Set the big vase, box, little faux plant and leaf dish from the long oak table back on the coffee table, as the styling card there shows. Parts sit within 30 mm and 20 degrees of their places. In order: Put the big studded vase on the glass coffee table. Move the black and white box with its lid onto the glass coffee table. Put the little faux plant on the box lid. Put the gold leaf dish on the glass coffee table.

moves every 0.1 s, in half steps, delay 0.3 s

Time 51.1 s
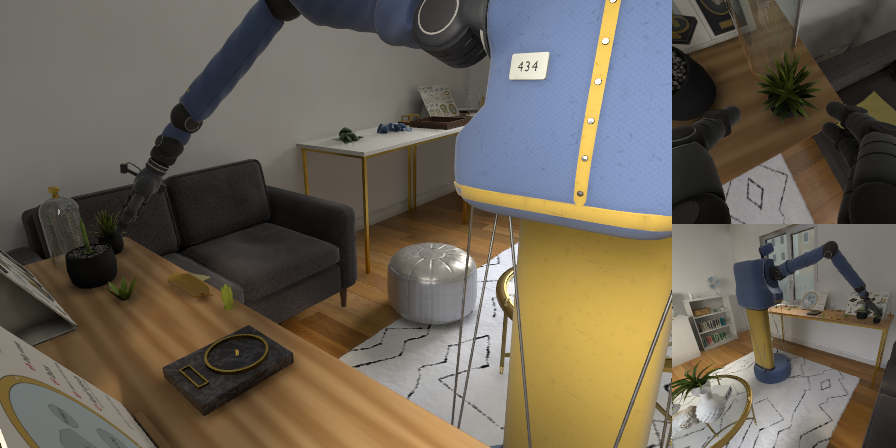C519 R339607569441579485475500597108t500432677i515563678m485564678e469463590

R483526494t500503500i500499500m500499500
R491516497t500504500i500496500m500496500
Rt500499500i500502500m500501500
Rt500499500
Rt500499500
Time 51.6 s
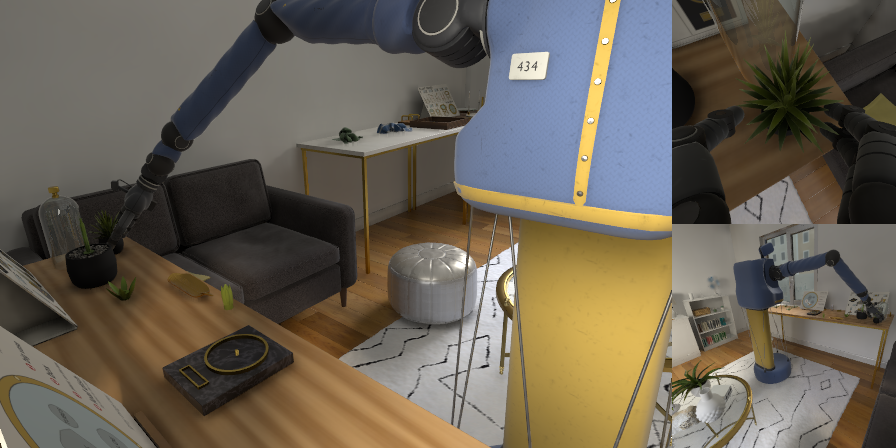C519 R332617567441579485475500597100t500437677i515560678m485560678e465473588

hold
hold
R501500498
R499498497
hold
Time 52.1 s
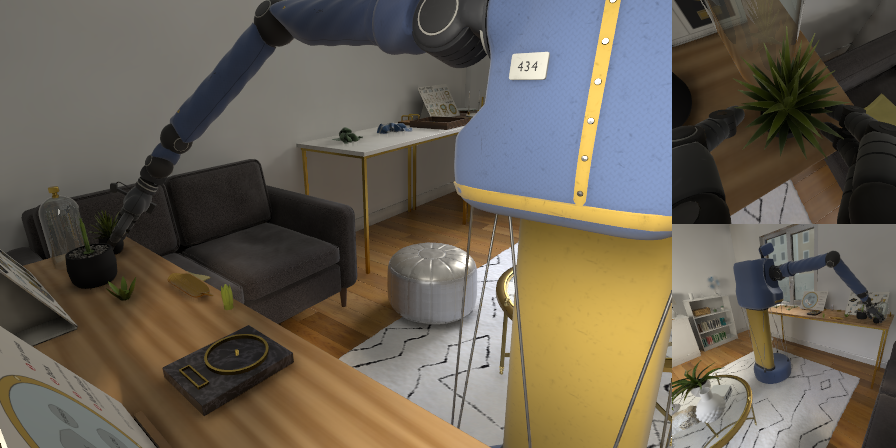C519 R332617567440579485476500597101t500437677i515561678m485561678e465473588

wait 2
Rt500510500i500491500m500492500
Rt500513500i500488500m500488500
Ri500488500m500488500
Rt500506500i500488500m500488500
Rt500503500i500488500m500488500
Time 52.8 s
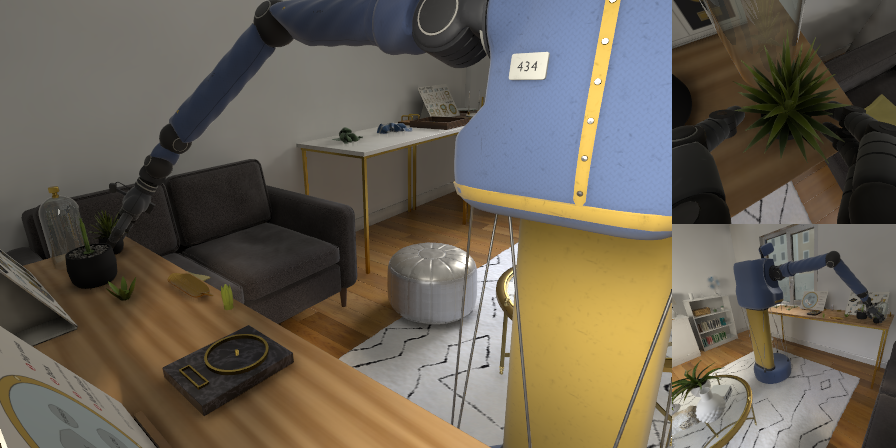C519 R331617567440579485476500597093t500442677i515557678m485557678e465473588

Rt500510500i500488500m500488500
Rt500511500i500488500m500488500
Rt500512500i500501500m500501500
Rt500504499i500497499m500496499
Rt500516496i500487497m500487497
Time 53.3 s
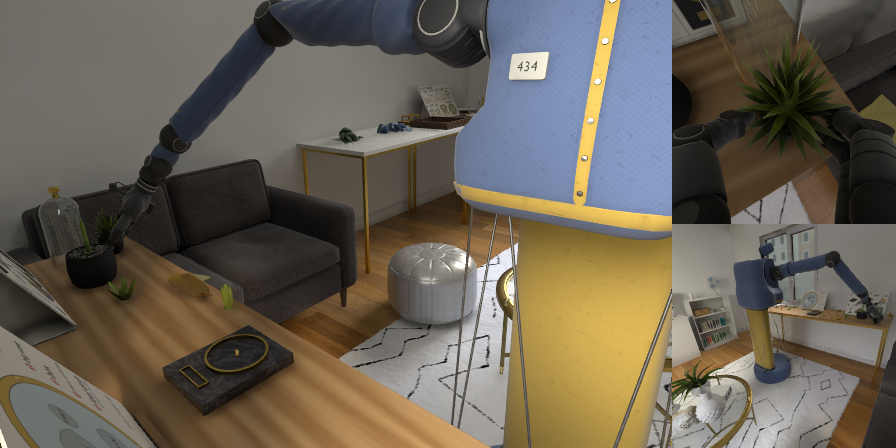C519 R331617567440579485476500597062t500455677i515539678m485539678e465473588

Rt500525492i500476494m500475493
Rt500529491i500475494m500474493
R508492503t500530491i500474494m500474493
R514478507
R523458514
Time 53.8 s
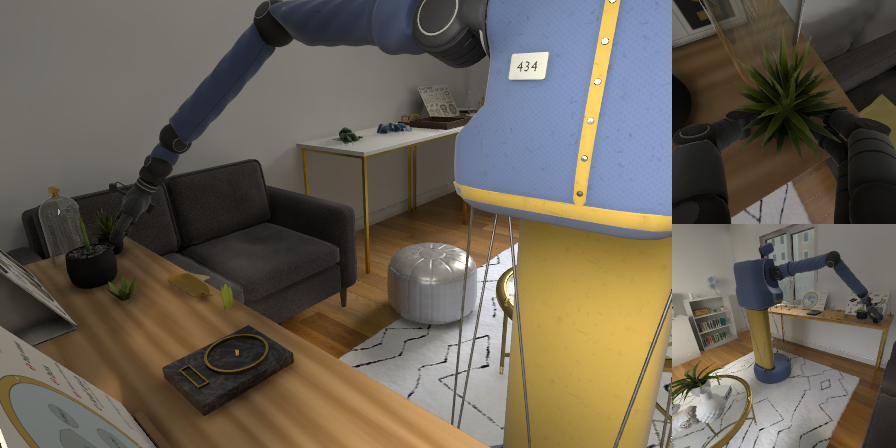C519 R331617567440579485476500597056t500459676i515537678m485537678e465473588

R532438522
R540428525e529442514
R539426527
R534438523
R526454518
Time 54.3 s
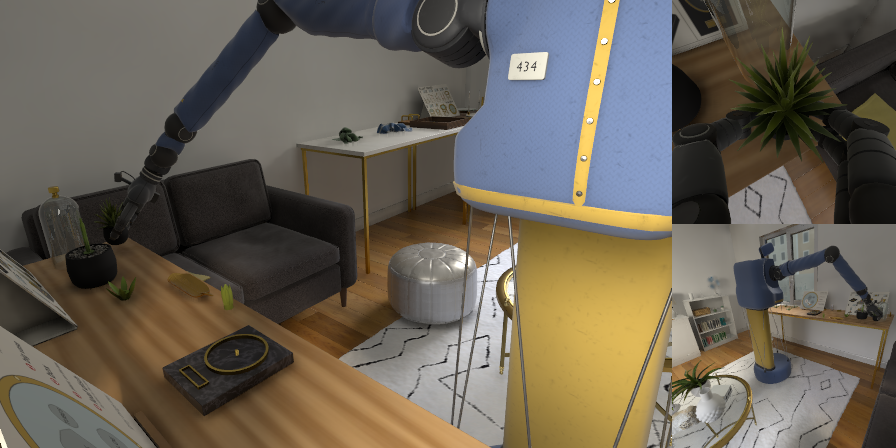C519 R337606571440579486476499597055t500459676i515537678m485537678e470461590

R516474510
R508488503
hold
hold
hold
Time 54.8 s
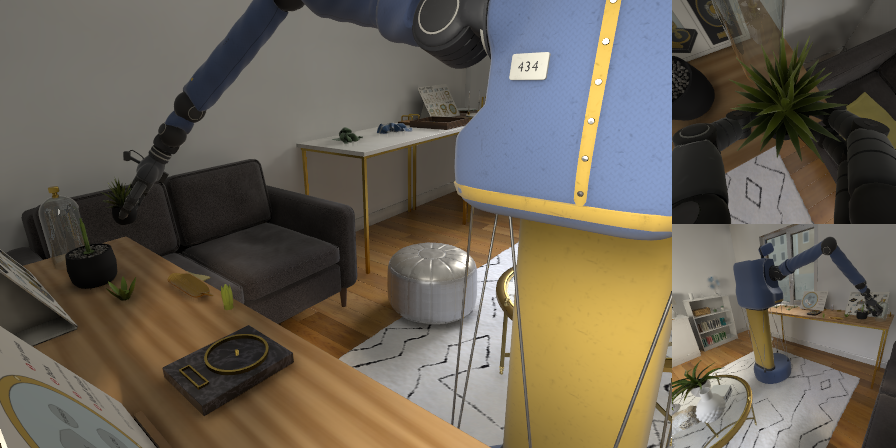C519 R342595575440579485476500597055t500459676i515537678m485537678e475451592

B499501499
B495506494
B489512486
B483519478
B478526470
B473532463
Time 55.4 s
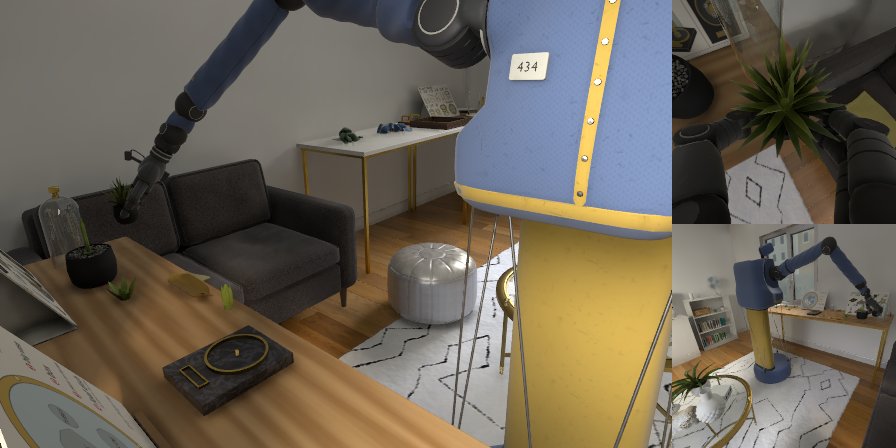C519 R345596578440579486477500597055t500459676i515537678m485537678e481450594

B469538456
B465543450
B461548445
B458551441
B456554437
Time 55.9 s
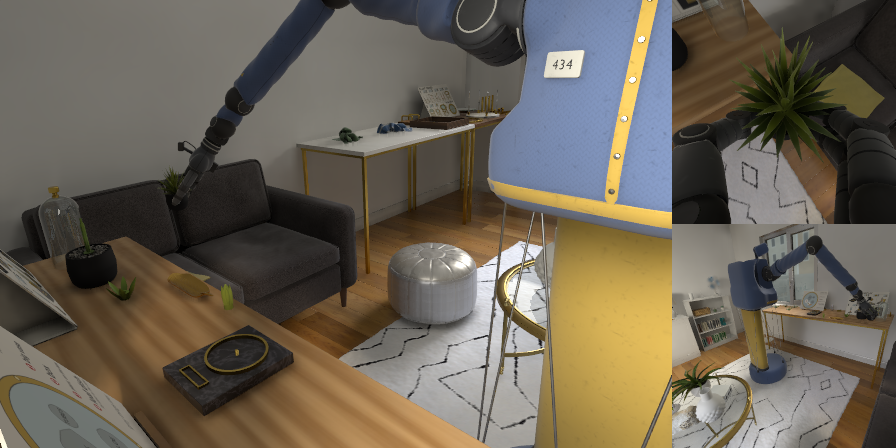C519 R384595609439579494490500599055t500459676i515537678m485537678e524450609

B454557435
B453558434
B453558434
B454557434
B455555436
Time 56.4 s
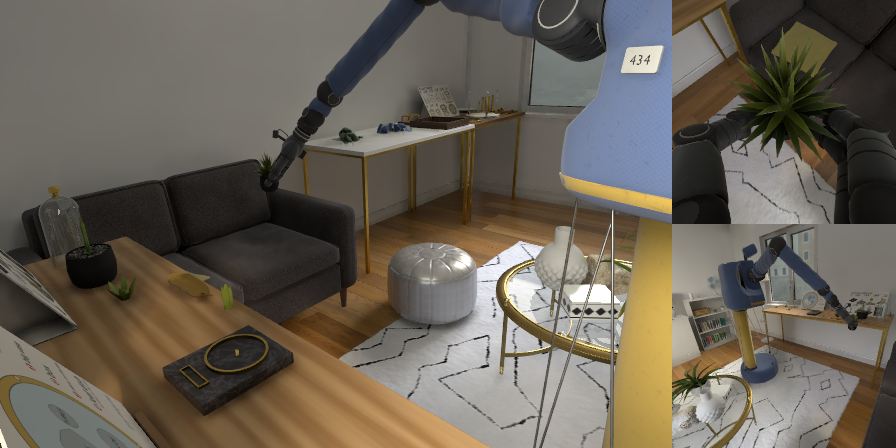C519 R457595651439579507511500599055t500459676i515537678m485537678e595450620

B457553439
B460550443
B463545448
B467540454
B471534460
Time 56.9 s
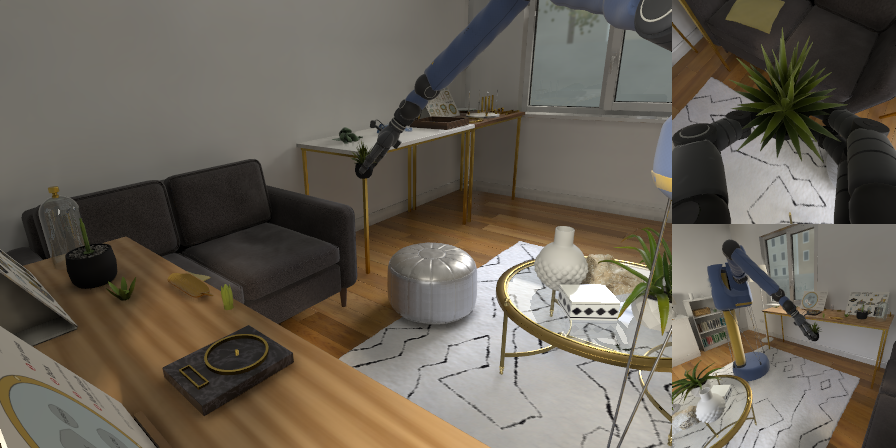C519 R541595676442579521534500594055t500459676i515537678m485537678e667451615

B476528466
B481522474
B487516482
B493509490
hold
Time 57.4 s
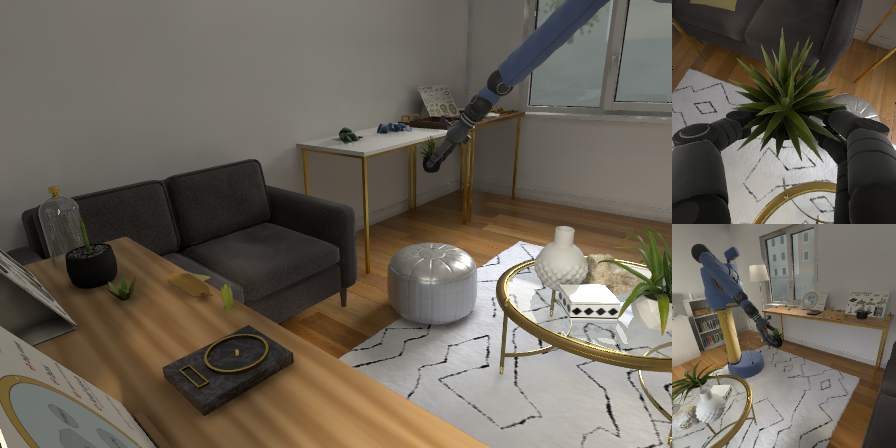C519 R598595682446579529547500588055t500459676i515537678m485537678e710451605

R498502499
hold
hold
hold
hold
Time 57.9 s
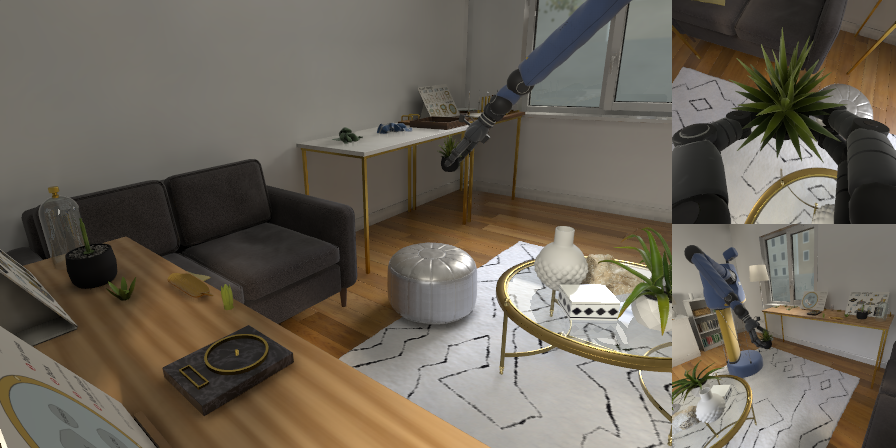C519 R608596683447579531550500587055t500459676i515537678m485537678e715451603

hold
hold
hold
hold
R517508489500506500500
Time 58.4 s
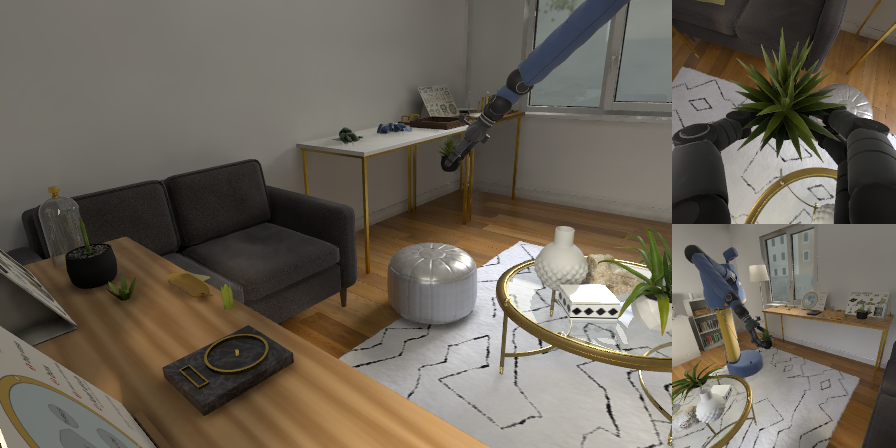C519 R608595682447579531550500587055t500459676i515537678m485537678e715451602

R531522477500516500500
R551542463500526500500
R565558453500534500500
R579570445500540500500
R585576441500544500500
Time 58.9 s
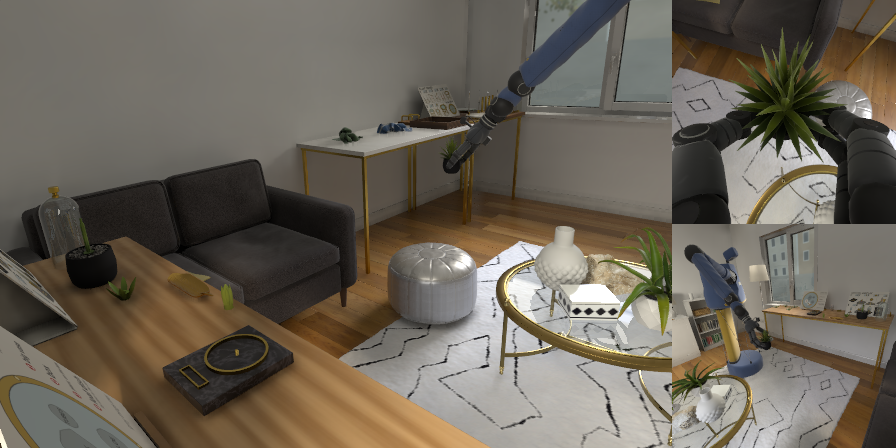C519 R611599680449579534556500583055t500459676i515537678m485537678e716450602

R588578438500546500500
R588580438500548500500
R590580438500548500500e492546512
R590580438500548500500e489556513
R588578438500546500500
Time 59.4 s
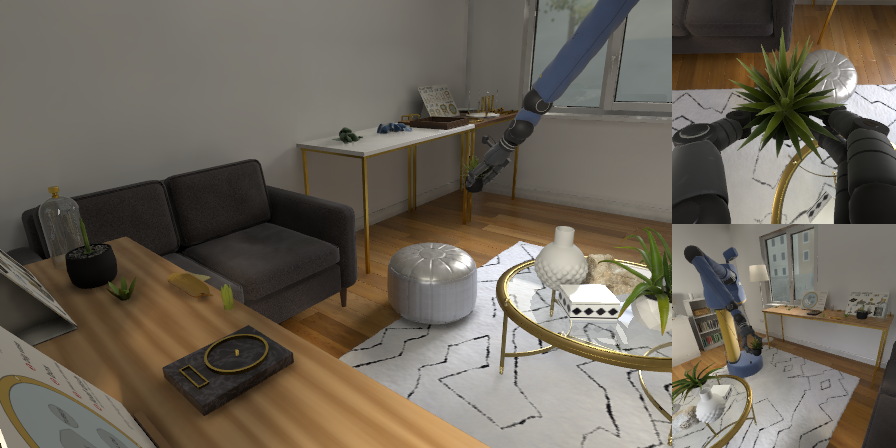C519 R633617666465579551582500557055t500459676i515537678m485537678e716454603

R587578440501546498500
R589580440501548498500
R587582440501548498500
R587580442500548500500
R587578442500548500500
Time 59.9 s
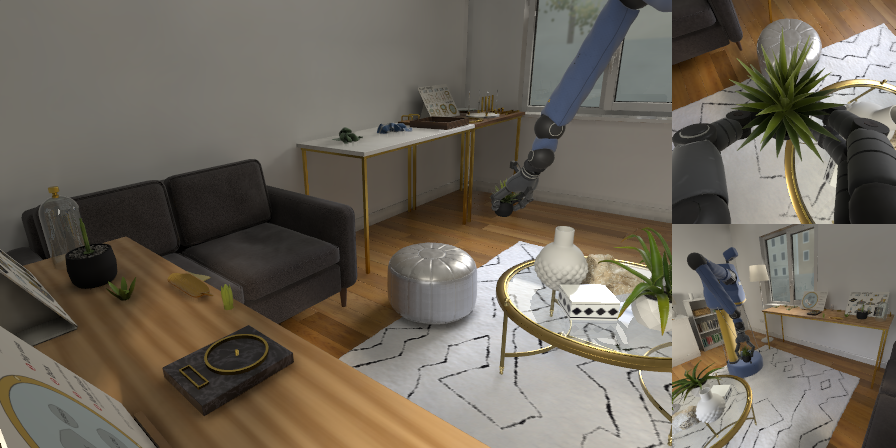C519 R656637651488579560598500518055t500459676i515537678m485537678e712467606

R588580442501548498500
R586578443499548497500
R581574446499544497500
R574564454501540498500
R557548465501530498500
